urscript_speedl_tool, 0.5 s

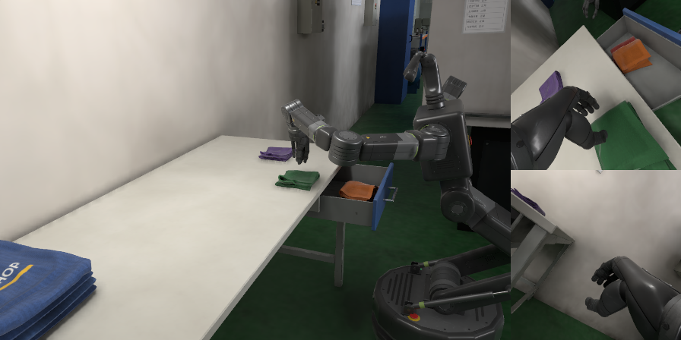R 608 667 2139, -65 71 27, -65 -71 29, 34, tips 15 22 124, 21 72 126, 4 72 125, -12 71 122, -27 74 109. L 170 531 1609, -7 98 -19, -37 -21 -90, 44, tips 15 -17 124, 21 -77 125, 4 -76 126, -12 -77 122, -27 -79 109. Base. Camera 1405, -1 33 94, 100 3 0

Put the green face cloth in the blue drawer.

speedl(in_tool([0.000, 0.000, 0.000, 0.00, 0.00, 0.00]), a=5) # right
rq_move(163) # right
set_thumb([0.000, 0.000, 0.000]) # right
set_index([0.000, 0.000, 0.000]) # right
set_middle([0.000, 0.000, 0.000]) # right
set_ring([0.000, 0.000, 0.000]) # right
set_little([0.000, 0.000, 0.000]) # right
speedl(in_tool([0.000, 0.000, 0.013, 0.02, 0.01, -0.02]), a=5) # left
rq_move(137) # left
set_thumb([0.000, 0.000, 0.000]) # left
set_index([0.000, 0.000, 0.000]) # left
set_middle([0.000, 0.000, 0.000]) # left
set_ring([0.000, 0.000, 0.000]) # left
set_little([0.000, 0.000, 0.000]) # left
set_base([0.000, 0.000, 0.000])
